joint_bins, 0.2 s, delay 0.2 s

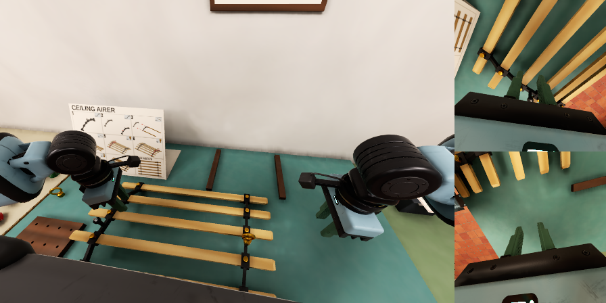R joints 119 53 -94 136 94 -88 -7, 344 -198 188, 0 0 -100, 100 0 0, 30. L joints 98 80 -82 131 85 -86 -13, 350 354 135, -1 -1 -100, -90 -44 1, 30. Torso joints 445. Base. Head 8 44. Camera 173 11 562, 71 10 -69, 14 -99 0

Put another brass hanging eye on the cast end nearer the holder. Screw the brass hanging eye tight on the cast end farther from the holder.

128 95 130 121 130 129 155 71 124 138 127 105 130 134 104 69 129 128 128 128 128 128
